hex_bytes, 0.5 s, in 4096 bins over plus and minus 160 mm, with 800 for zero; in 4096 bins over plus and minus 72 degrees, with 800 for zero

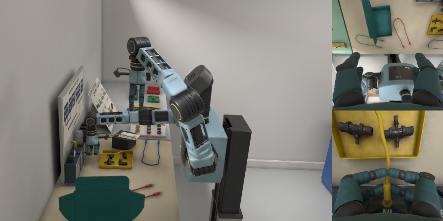R -337 991 1847, 9 100 1, 4 0 -100, 0, tips 19 -7 108, 19 6 108, -19 10 107, -19 -13 107. L -83 488 1366, 0 100 0, -4 0 100, 112, tips 19 66 131, 19 -66 131, -19 -66 131, -19 66 131. Base. Camera 1032, 2 35 94, 100 -6 0

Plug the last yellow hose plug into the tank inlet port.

7D48097FB800800800FF08008008008008008008008008008008008008047FE802800800800000800800800800800800800800800800800800800800800
